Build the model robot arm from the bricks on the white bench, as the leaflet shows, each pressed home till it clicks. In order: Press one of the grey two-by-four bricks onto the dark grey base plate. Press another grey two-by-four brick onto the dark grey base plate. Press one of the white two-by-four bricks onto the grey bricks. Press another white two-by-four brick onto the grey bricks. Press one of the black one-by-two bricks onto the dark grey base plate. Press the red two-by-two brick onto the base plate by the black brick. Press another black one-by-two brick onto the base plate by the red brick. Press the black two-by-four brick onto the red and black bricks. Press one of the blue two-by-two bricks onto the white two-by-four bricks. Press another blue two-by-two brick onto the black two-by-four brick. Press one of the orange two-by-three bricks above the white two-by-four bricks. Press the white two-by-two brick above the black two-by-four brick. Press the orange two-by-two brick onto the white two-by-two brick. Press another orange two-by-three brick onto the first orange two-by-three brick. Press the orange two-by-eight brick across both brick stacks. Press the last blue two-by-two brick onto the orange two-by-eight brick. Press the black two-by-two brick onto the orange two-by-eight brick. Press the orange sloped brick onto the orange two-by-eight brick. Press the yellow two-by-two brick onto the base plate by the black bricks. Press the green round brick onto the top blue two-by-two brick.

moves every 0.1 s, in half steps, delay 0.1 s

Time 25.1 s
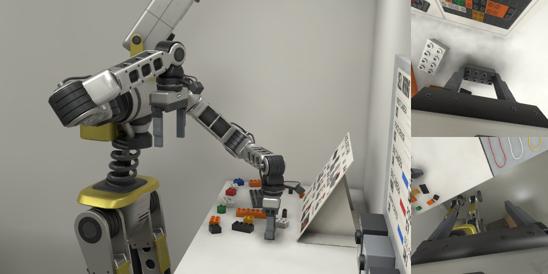C513 R481581613500600500459500409110e431550567 L555667681500600500480500402063e533613750

L500458527
L499452555500498500500e500488552
L498460589500496500500e490484583
L499472616501494501500e480474608
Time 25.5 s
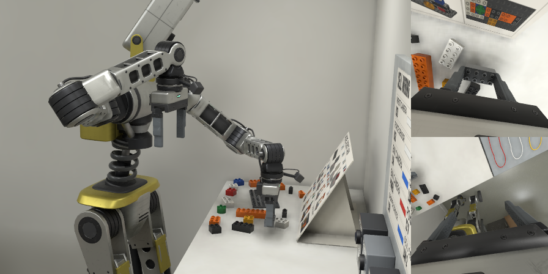C513 R481581613500600500459500409110e431550567 L555658696501600500481500402063e533610761

L499484632501492501500e470462621
L499494637501492501500e460450622
L498498639501492501500
L498496639500492500500
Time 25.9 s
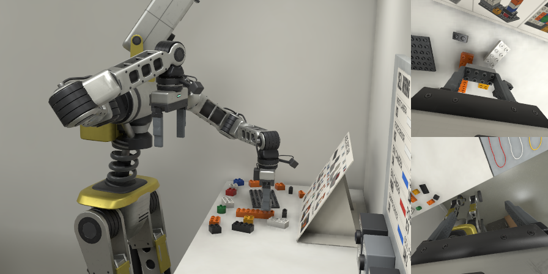C513 R481581613500600500459500409110e431550567 L555657721500600500487500401063e525600787

L498496639500492500500
L499496637500490500500
L499496637501490501500
L498496639501492501500
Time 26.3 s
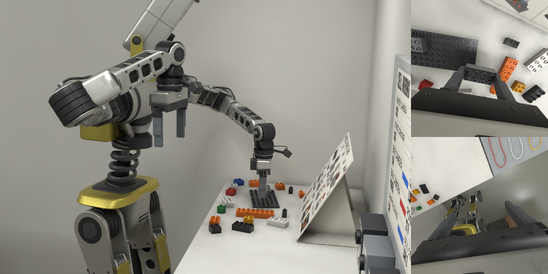C513 R481581613500600500459500409110e431550567 L554656751500600500493500400063e514576805

L499500637500492500500
L501504630500494500500
L500512612500496500500
L500522588500496500500
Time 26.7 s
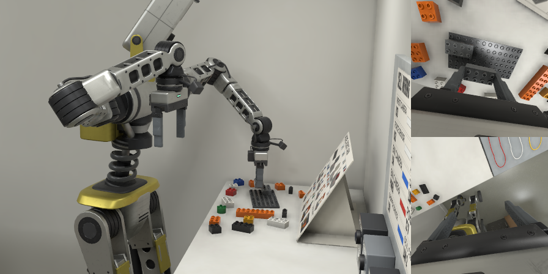C513 R481581613500600500459500409110e431550567 L554657778500600500497500400063e510554808

L499532558
L499534534
L498530515
L500520506
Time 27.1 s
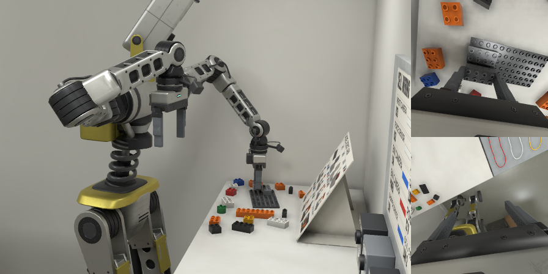C513 R481581613500600500459500409110e431550567 L554664787500600500498500400063e510556808

hold
L500502500
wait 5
L503502497
L506504497
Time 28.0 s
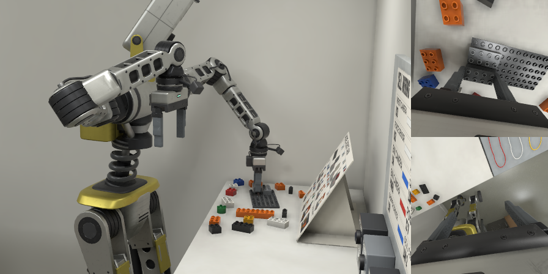C513 R481581613500600500459500409110e431550567 L554665787500600500499500400063e510557808

hold
L503502500
L501502499
L501506499
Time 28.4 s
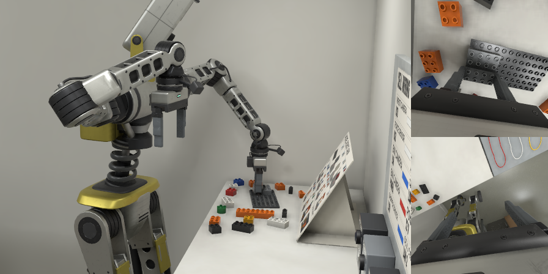C513 R481581613500600500459500409110e431550567 L555666786500600500499500400063e510559808

L500514500
L500520500
L499528501
L499534501
